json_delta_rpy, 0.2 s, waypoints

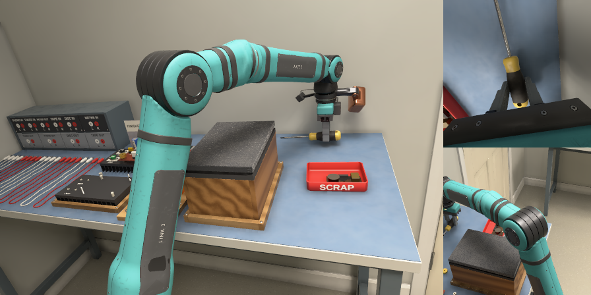R 750 -379 36, -1 0 -100, 100 -3 -1, 32. Camera -232 -413 476, 84 36 -42, 33 -93 -15

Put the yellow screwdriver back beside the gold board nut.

{"arm": {"position": {"x": 9.7, "y": 2.9, "z": -17.5}, "rotation": {"roll": 0.1, "pitch": -0.3, "yaw": 1.0}, "grip": 0.21}}
